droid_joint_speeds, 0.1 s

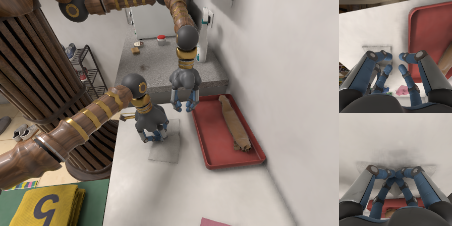R joints 41 80 -98 117 67 -83 16, 629 -96 836, 19 4 -98, 46 88 12, 5, tips 0 -14 173, 12 1 171, 0 10 171, -11 -2 171. L joints 35 94 -99 99 97 -67 -54, 702 43 913, 4 -24 -97, 47 86 -19, 34, tips 0 27 179, 26 0 179, 0 -27 179, -26 0 179. Torso joints 251. Base. Camera 834 -444 1419, -26 62 -74, 94 33 -5

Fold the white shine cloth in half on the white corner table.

[0.02, 0.00, -0.01, 0.03, -0.01, 0.00, 0.01, 1.00, 0.000, 0.000, 0.000, 0.000, 0.000, 0.000, -0.003, -0.010, -0.004, 0.010, 0.000, 0.004, 0.00, 0.00, 0.00, 0.00, 0.00, 0.00, 0.00, 0.83, 0.000, 0.000, 0.000, 0.000, 0.000, 0.000, 0.000, 0.000, 0.000, 0.000, 0.000, 0.000, 0.000, 0.000, 0.000, 0.00]
